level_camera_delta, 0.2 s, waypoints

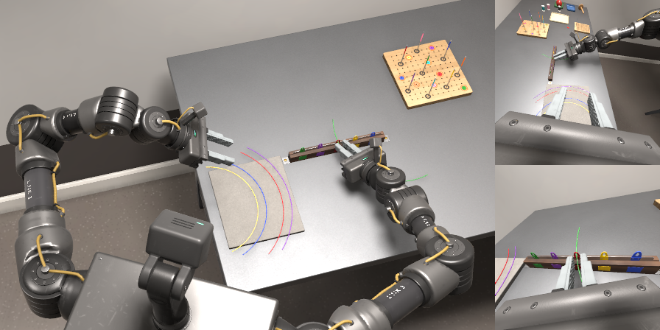R 284 1637 998, -46 41 79, 87 0 50, 13. L -21 1410 843, 80 60 6, 8 0 -100, 40. Base. Camera 2483, 2 87 50, 100 -2 0

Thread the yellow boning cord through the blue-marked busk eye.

R500500500500500500500 L500500500500499499500 B500500500
